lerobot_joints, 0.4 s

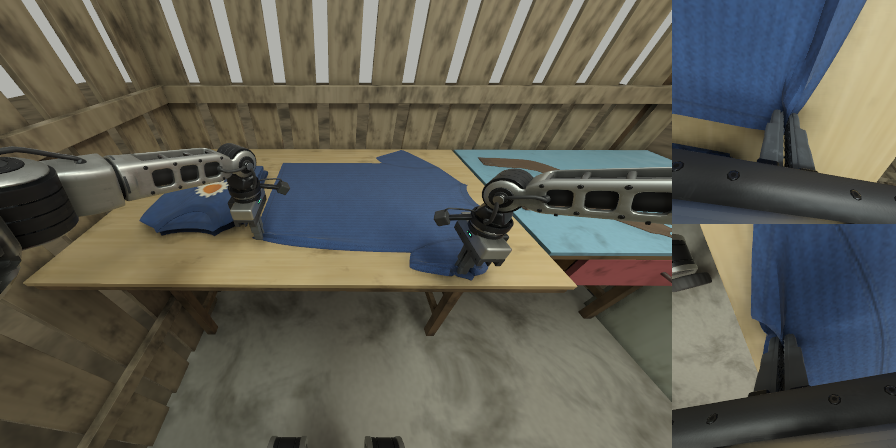R joints 104 54 -124 99 -85 66 -48, 447 -290 815, 0 0 -100, 100 0 0, 4. L joints 88 29 -103 65 -85 76 -55, 558 207 814, 0 0 -100, -100 -1 0, 4. Torso joints 349. Base. Head 0 41. Camera 123 0 1230, 75 0 -66, 0 -100 0
{"right_j1.pos": 103.5, "right_j2.pos": 53.8, "right_j3.pos": -123.7, "right_j4.pos": 99.0, "right_j5.pos": -85.1, "right_j6.pos": 66.2, "right_j7.pos": -48.1, "right_grip.pos": 3, "left_j1.pos": 88.0, "left_j2.pos": 29.5, "left_j3.pos": -103.3, "left_j4.pos": 64.9, "left_j5.pos": -85.3, "left_j6.pos": 76.5, "left_j7.pos": -54.6, "left_grip.pos": 4, "t1.pos": 349.1, "forward.pos": 0.0, "left.pos": 0.0, "turn_left.pos": 0.0, "pan.pos": 0.1, "tilt.pos": 41.3}

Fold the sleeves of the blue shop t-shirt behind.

{"right_j1.pos": 104.2, "right_j2.pos": 54.1, "right_j3.pos": -123.8, "right_j4.pos": 99.9, "right_j5.pos": -85.2, "right_j6.pos": 67.3, "right_j7.pos": -47.5, "right_grip.pos": 5, "left_j1.pos": 88.6, "left_j2.pos": 30.5, "left_j3.pos": -103.4, "left_j4.pos": 66.9, "left_j5.pos": -85.5, "left_j6.pos": 76.7, "left_j7.pos": -54.2, "left_grip.pos": 0, "t1.pos": 348.7, "forward.pos": 0.0, "left.pos": -0.1, "turn_left.pos": 0.0, "pan.pos": 0.2, "tilt.pos": 41.3}
